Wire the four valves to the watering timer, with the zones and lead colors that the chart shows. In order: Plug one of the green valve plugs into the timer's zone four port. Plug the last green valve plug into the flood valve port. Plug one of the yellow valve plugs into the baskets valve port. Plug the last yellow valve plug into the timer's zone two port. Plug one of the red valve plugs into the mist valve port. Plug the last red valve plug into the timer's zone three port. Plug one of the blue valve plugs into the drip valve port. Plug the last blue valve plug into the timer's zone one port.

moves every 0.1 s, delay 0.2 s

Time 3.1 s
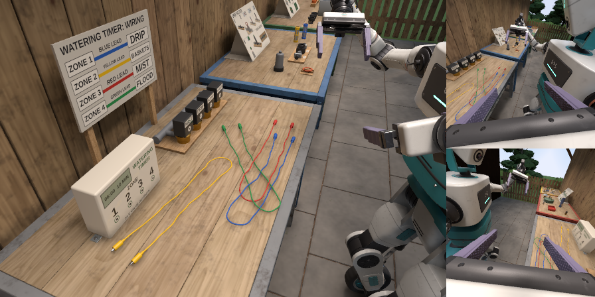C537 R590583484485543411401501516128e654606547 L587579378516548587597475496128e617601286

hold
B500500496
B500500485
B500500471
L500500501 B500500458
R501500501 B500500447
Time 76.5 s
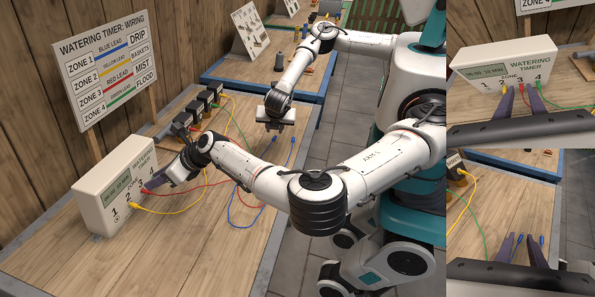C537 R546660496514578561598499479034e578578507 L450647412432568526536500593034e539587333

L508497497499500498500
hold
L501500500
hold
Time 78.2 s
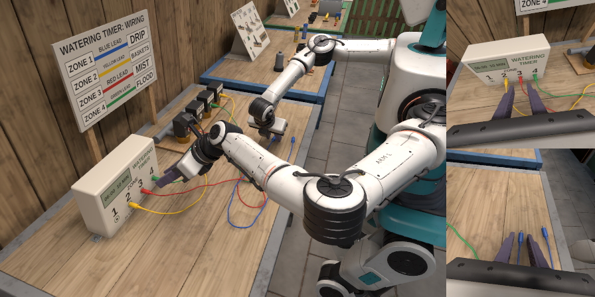C537 R547670501530578555588500453034e578586508 L456644410434571525536500593034e541586330

hold
hold
hold
hold
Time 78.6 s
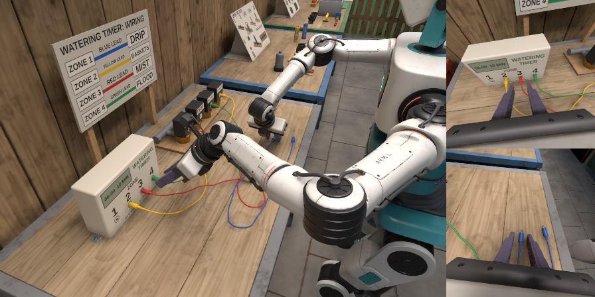C537 R547670501530578555588500453020e578586508 L456644410434571525536500593034e541586330

hold
R500498500
R500488500500498500500
R498477501500495500500
R491470503500490500500
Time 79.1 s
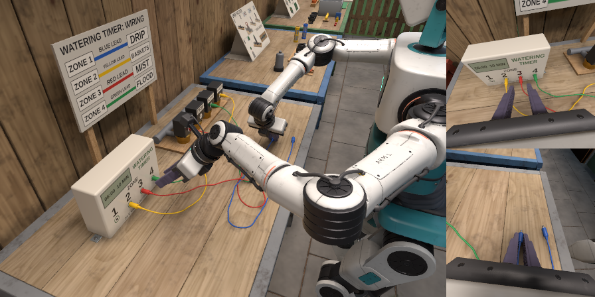C537 R547669501529578555588500453012e579585509 L456644410434571525536500593034e541586330

R484468505500486500500
R482477504500487500500
R485488503500490500500
R492496502
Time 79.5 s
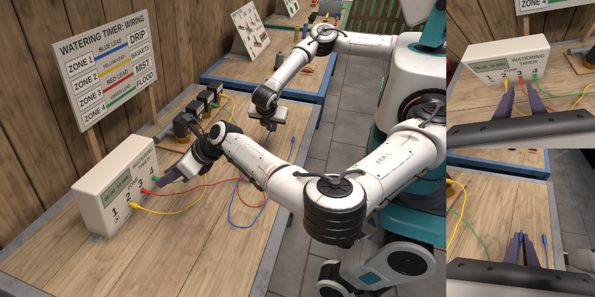C537 R542657502519578559595500469012e579576510 L456644410434571525536500593034e541586330

R498499501500498500500
hold
R500500500
R499500500 L501500501
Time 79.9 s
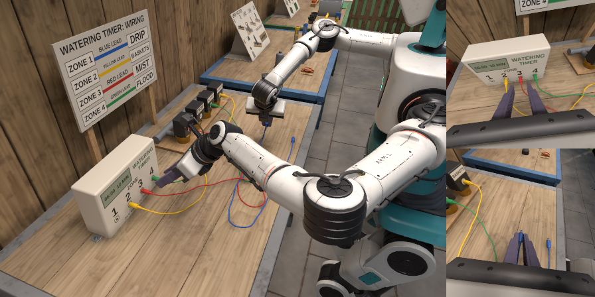C537 R539655503515578560597500476012e579575510 L456644410434571525536500593034e541586330

R497499500500498500500 L507500506500503500500
R494498501500494500500 L515501512500506500500
R489495503500489500500 L525501520500510500500
R485493504500486500500 L535502527500515500500
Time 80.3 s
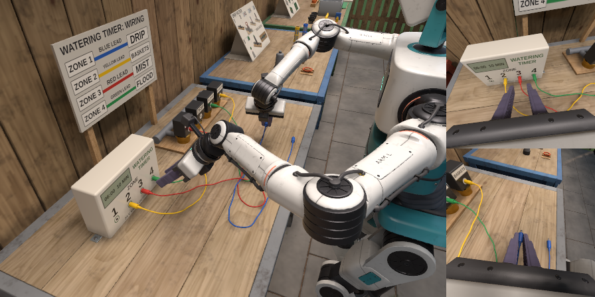C537 R538654503514578561598500478012e579574510 L458644412435571527539500592034e541586330

R483492504500484500500 L542502531500517500500e503497496
R481492503500482500500 L544501533500518500500
R481492504500482501500 L545502535500519500500
R481493504500482501500 L546504535500519499500
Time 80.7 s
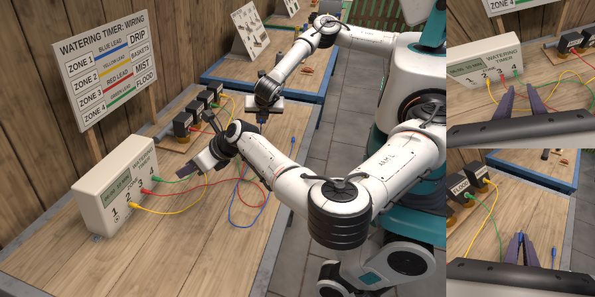C537 R531651504500578562600499501012e581570512 L474645424442571541558500581034e542586328

R480493503500482500500 L546504534500518499500
R480493503500482500500 L546504533501518500500
R480495503500482500500 L546505533501519500500e493500509
R480496503500482500500 L546507533500519499500
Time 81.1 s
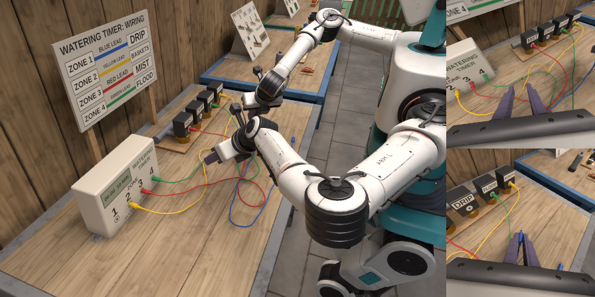C537 R522648506482578560596500528012e583567516 L495646440456571555579500562034e541587331

R480497502500482500500 L546507533500518499500
R480499502500482501500 L546508532500518500500
R479500502500482501500 L546509531500518500500e487505523
R479501503499482500500 L546510531500518500500e486503526
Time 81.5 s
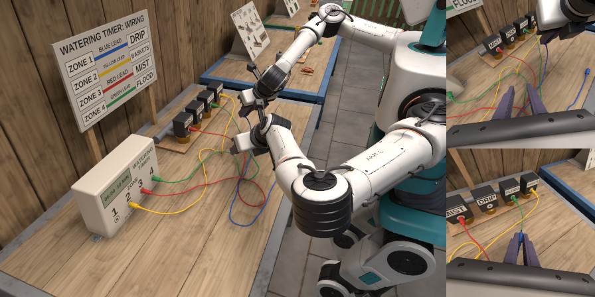C537 R513647506467578553584500554012e585565520 L515649455474571565593500537034e536589338

R479502503499482500500 L546510532500518500500e486505530
R479503502500482500500 L546512531500518499500e487507533
R478504502500482501500 L545512530500518499500e488507533
R476506503500482501500 L544512529500518500500e489505536
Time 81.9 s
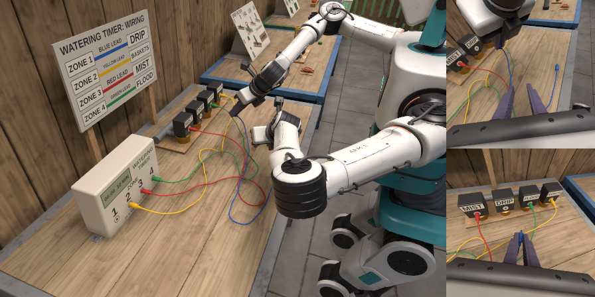C537 R504647507453578541566500575012e588565526 L535654469493571570599500510034e529591351

R473509506500483500500 L543512528501517500500e492506538
R471512507499485500500 L540511525501515500500e494504536
R475512507499489501500 L530508519500512500500e496503529
R482509506500493501500 L519505512500508500500e498502519
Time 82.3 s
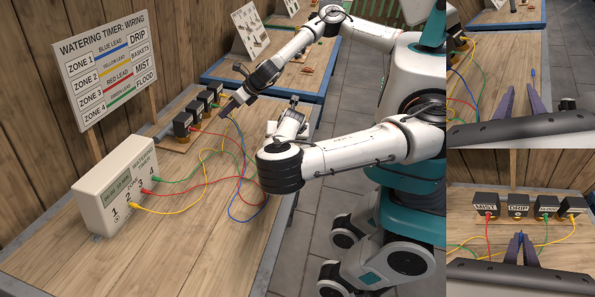C537 R493651509444578528544500590012e588570528 L555659482512571570599500484034e525593368

R491505502 L509502506
R498501500500499500500
hold
hold
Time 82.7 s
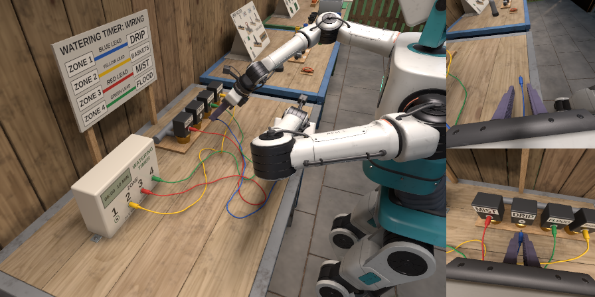C537 R486654511442578522536500593012e588574528 L562661487518571568597500474034e524594373

hold
R500500500
hold
R499500500
R492500503
R485500506
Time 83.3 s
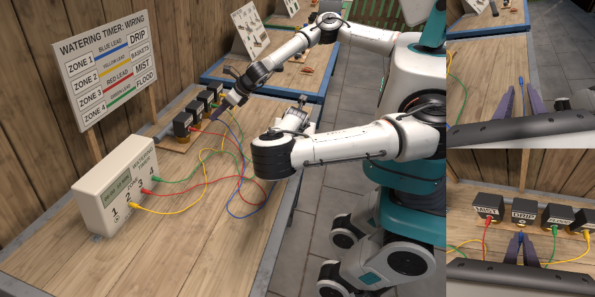C537 R486654511442578522536500593012e588574528 L562661487518571568597500474034e524594373

R485500506 L500500500
R487500505
R489500504
R490499504
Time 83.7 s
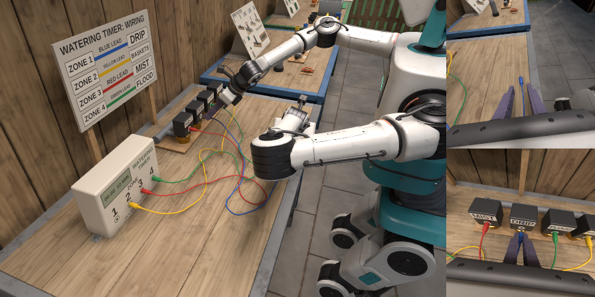C537 R480654513442578522536500593012e585577525 L562661487518571568597500474034e524594373

R490500504
R488500505
R492500504
R497499502
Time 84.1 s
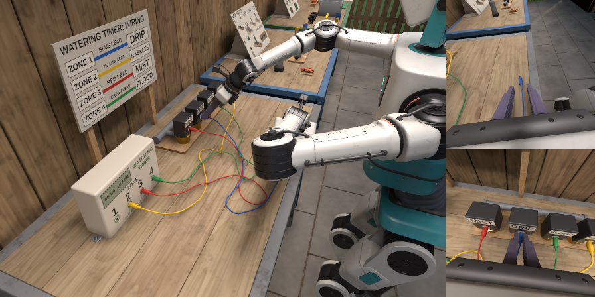C537 R477654514443579522536500593012e584579522 L562661487518571568597500474034e525594373

R499499501
R501499500
R502499499
hold
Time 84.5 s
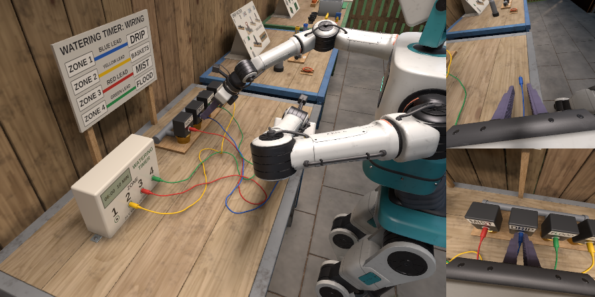C537 R477654514442578522536500593012e584579523 L562661487518571568597500474034e524594373

hold
R500499500 L503504507
L506509516500499500500
L508514522
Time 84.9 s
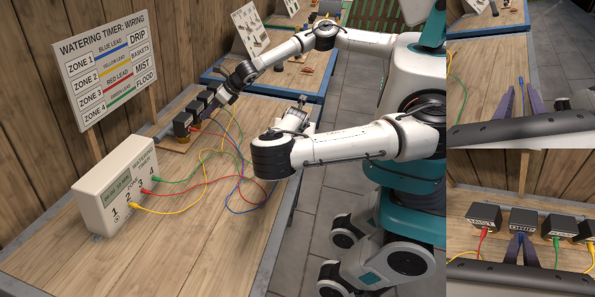C537 R477654514442578522536500593012e584579523 L562662488518571568597500474034e525595374

R500499500 L508516523500498500500
L506515517
L503512509
L501506504
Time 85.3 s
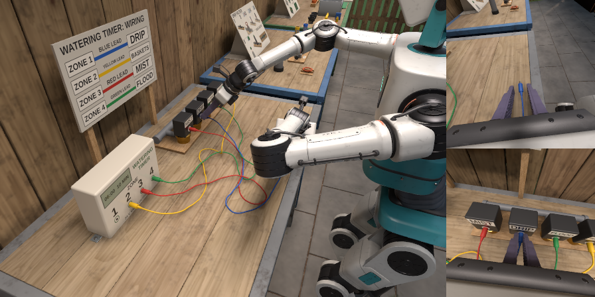C537 R477654514442578522536500593012e584579523 L565668497517571568597500476034e526603384

L500502501
hold
R500499500500500500515 L500500499500500500466
R500499500500500500514
hold
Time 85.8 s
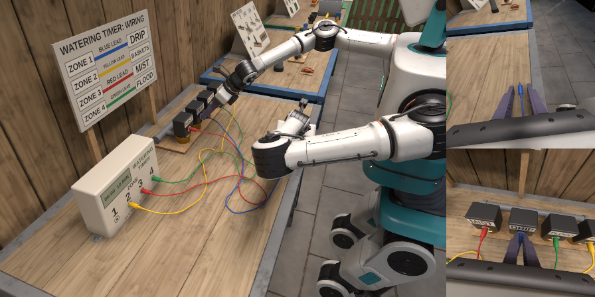C537 R477654514442578522536500593012e584579523 L566670498517571569597500476034e527604385

hold
hold
R500501500
R500500500500500500508 L500498500
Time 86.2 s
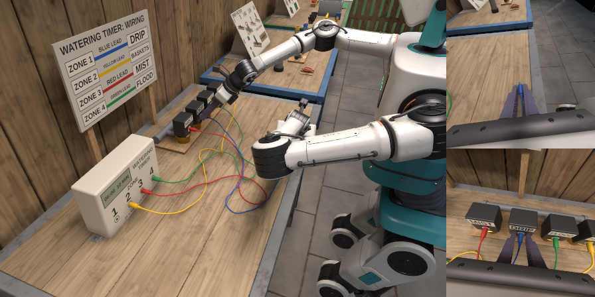C537 R477654514442578522536500593026e584578523 L566670498517571569597500476012e527604384

R503495499 L500489500500499500500e498491501
R508487497 L498479500500496500500
R514477495 L492471495500491500500
R518470492e511470510 L487467490500487500500
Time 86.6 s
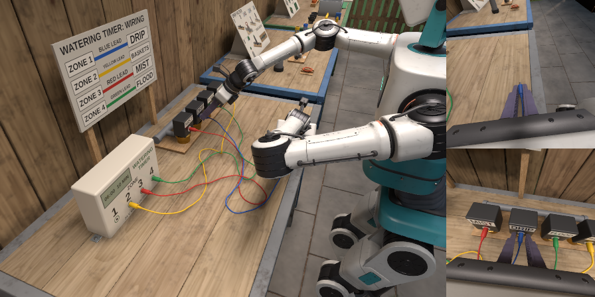C537 R478652514442578522536500593027e585576525 L565667498516571569598500478012e526601384

R524470490501500502500e514470513 L487475489500488500500
R528476490502500503500e517474515 L489488491500491500500
R523484492501500503500 L493496496500495500500
R515491494501500502500 L498499499500498500500
